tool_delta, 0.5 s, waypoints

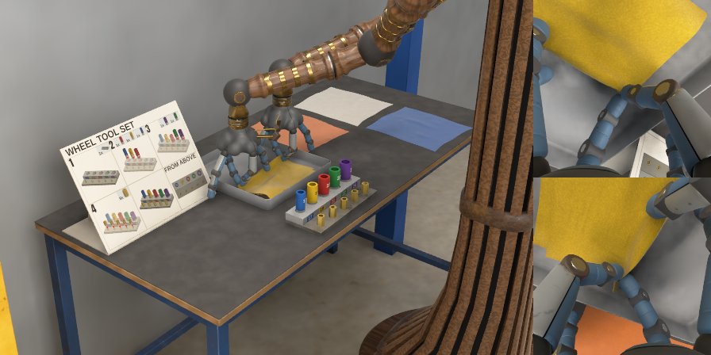R 46 1136 2269, 0 100 0, -57 1 82, 0, tips 0 -11 174, 115 0 177, 0 7 173, -115 0 177. L -84 1136 2109, 0 100 0, 72 0 -70, 0, tips 0 12 177, 116 0 177, 0 -5 177, -116 0 177. Base. Camera 1166, 0 47 88, 100 0 0

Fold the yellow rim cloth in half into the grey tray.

R500504504499500499500t500516489i500500500m500476481r500500500 L500496504500500501500t500477484i501500499m500533473r500500501 B500500500
